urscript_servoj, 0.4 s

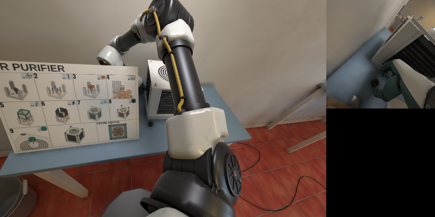R joints -38 135 74 -65 78 -41, 429 -523 43, -1 -1 -100, -77 -64 1, 41, tips 15 19 124, 24 75 125, 6 75 125, -10 40 66, -21 39 60. Torso joints 183. Base. Head -64 42. Camera 127 -80 511, 18 -66 -72, -88 -44 18
servoj([-0.6669, 2.3539, 1.2883, -1.1414, 1.3697, -0.7090])
rq_move(146)
set_thumb([0.015, 0.019, 0.124])
set_index([0.024, 0.075, 0.125])
set_middle([0.006, 0.075, 0.125])
set_ring([-0.010, 0.040, 0.066])
set_little([-0.021, 0.039, 0.060])
set_torso([0.183])
set_base([0.000, 0.000, 0.0000])
set_head([-1.1154, 0.7336])

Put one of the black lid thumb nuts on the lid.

servoj([-0.7380, 2.3621, 1.2742, -1.1221, 1.3113, -0.6950])
rq_move(145)
set_ring([-0.010, 0.040, 0.067])
set_head([-1.1129, 0.7330])
